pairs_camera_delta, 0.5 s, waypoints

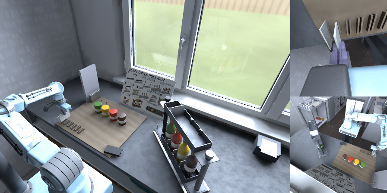R -551 110 1164, -1 81 58, 84 32 -43, 2. Base. Camera 886, 1 -81 -58

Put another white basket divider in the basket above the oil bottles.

position x=+156 y=-38 z=-101 rotation rx=-0.2 ry=+6.9 rz=+4.7 grip=-2 | base forward=+0 left=+0 turn_left=+0.0
